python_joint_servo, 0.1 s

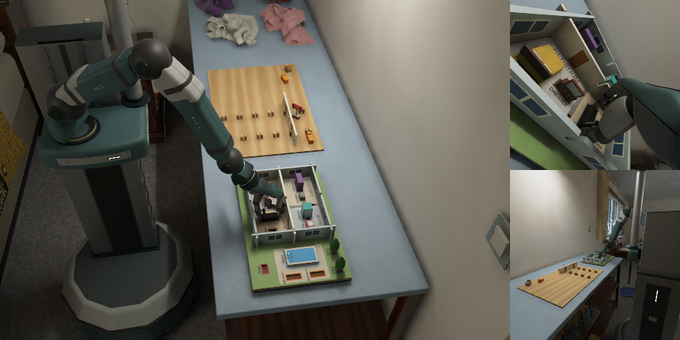R joints -66 50 103 -14 -28, 311 545 38, 30 -2 -95, 5 100 0, 28, tips 15 17 124, 15 76 125, 6 45 62. Torso joints 668. Base. Camera 1224 336 1214, -68 12 -72, 17 99 0
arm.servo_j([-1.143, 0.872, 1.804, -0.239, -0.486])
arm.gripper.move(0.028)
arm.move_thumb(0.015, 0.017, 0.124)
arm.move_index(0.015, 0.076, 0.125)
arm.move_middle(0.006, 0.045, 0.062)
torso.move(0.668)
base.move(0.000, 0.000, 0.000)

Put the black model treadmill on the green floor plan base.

arm.gripper.move(0.032)
arm.move_thumb(0.015, 0.014, 0.124)
arm.move_index(0.015, 0.080, 0.125)
